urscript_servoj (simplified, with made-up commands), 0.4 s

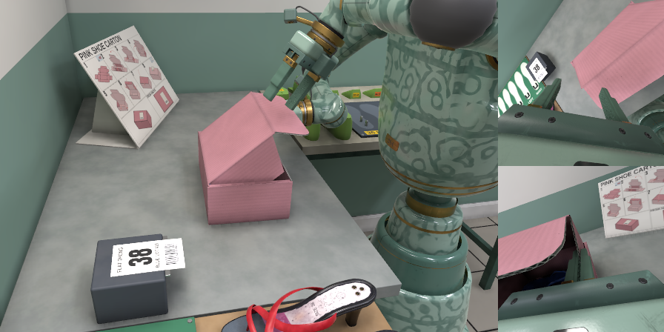R joints 39 41 -83 125 -18 -104 128, 464 -158 135, 99 -7 -8, -8 -99 -6, 2. L joints 113 29 -97 126 101 -104 75, 458 75 267, 55 -1 -84, -71 -54 -45, 72. Torso joints 322. Base. Camera 682 825 534, -19 -86 -47, -98 20 3
right: servoj([0.6750, 0.7174, -1.4503, 2.1828, -0.3075, -1.8169, 2.2367])
right: rq_move(250)
left: servoj([1.9676, 0.4990, -1.6889, 2.2024, 1.7608, -1.8223, 1.3012])
left: rq_move(88)
set_torso([0.322])
set_base([0.000, 0.000, 0.0000])

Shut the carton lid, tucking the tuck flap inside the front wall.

right: servoj([0.6751, 0.7156, -1.4459, 2.1850, -0.2979, -1.8183, 2.2345])
right: rq_move(254)
left: servoj([1.9091, 0.1831, -1.6405, 1.9356, 1.8918, -1.8671, 0.8341])
